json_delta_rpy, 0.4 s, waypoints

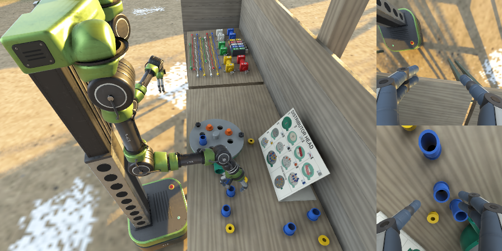R 463 -311 915, 1 0 -100, -72 69 -1, 72, tips 0 -45 146, 12 45 147, -12 44 146. L 264 490 1038, 0 0 -100, 22 98 0, 79, tips 0 49 145, 12 -47 147, -12 -48 147. Base. Camera 178 -750 1888, 14 68 -72, 96 -27 -7

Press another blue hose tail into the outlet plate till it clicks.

{"right": {"position": {"x": -4.9, "y": 1.3, "z": -35.8}, "rotation": {"roll": 0.0, "pitch": 0.5, "yaw": 0.0}, "grip": 0.28, "thumb": {"thumb_x": 0.0, "thumb_y": 19.7, "thumb_z": 0.0}, "index": {"index_x": 0.0, "index_y": -19.7, "index_z": 0.0}, "middle": {"middle_x": 0.0, "middle_y": -19.6, "middle_z": 0.0}}, "left": {"position": {"x": -0.3, "y": -0.1, "z": 0.1}, "rotation": {"roll": -0.1, "pitch": 0.0, "yaw": 0.0}, "thumb": {"thumb_x": 0.0, "thumb_y": 0.3, "thumb_z": 0.0}, "index": {"index_x": 0.0, "index_y": -0.4, "index_z": 0.0}, "middle": {"middle_x": 0.0, "middle_y": -0.1, "middle_z": 0.2}}}
